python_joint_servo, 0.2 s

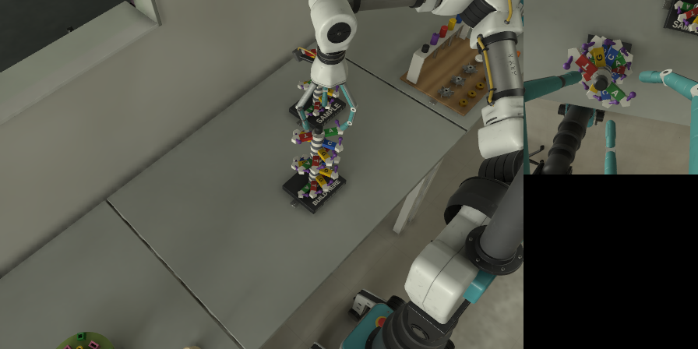R joints 126 44 -102 102 -67 95 -16, 476 -137 1073, 0 0 -100, -31 -95 0, 87, tips 0 -51 199, 43 25 200, -43 25 200. Torso joints 289. Base. Camera 35 449 1936, 42 -35 -84, -70 -71 -6
arm.servo_j([2.193, 0.767, -1.788, 1.773, -1.168, 1.655, -0.276])
arm.gripper.move(0.087)
arm.move_thumb(0.000, -0.051, 0.199)
arm.move_index(0.043, 0.025, 0.200)
arm.move_middle(-0.043, 0.025, 0.200)
torso.move(0.289)
base.move(0.000, 0.000, 0.000)

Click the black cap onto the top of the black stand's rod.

arm.servo_j([2.273, 0.788, -1.739, 1.788, -1.093, 1.746, -0.252])
arm.gripper.move(0.108)
arm.move_thumb(0.000, -0.060, 0.199)
arm.move_index(0.052, 0.031, 0.200)
arm.move_middle(-0.052, 0.030, 0.200)
